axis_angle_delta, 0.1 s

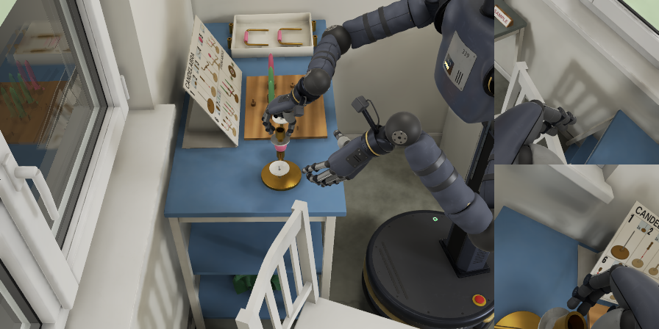R 587 -91 198, 0 0 -100, 84 -53 0, 36, tips 14 21 124, 24 72 125, 7 72 126, -10 40 61, -21 39 54. L 551 218 394, 25 -80 -55, -75 -52 42, 96, tips 15 12 123, 21 -106 124, 4 -106 125, -13 -107 122, -28 -104 102. Base. Camera 843 1122 1332, -9 -69 -72, -98 18 -6

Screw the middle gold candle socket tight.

right position: 0.1 0.0 0.0; rotation: 0.00 0.00 1.00 5.8; gripper: 3.6; thumb: 0.1 0.0 0.0; index: 0.0 0.0 0.0; middle: 0.0 0.0 0.0; ring: 0.0 0.1 0.4; little: 0.0 0.0 0.3
left position: 0.0 0.0 0.0
base: 0.0 0.0 0.0
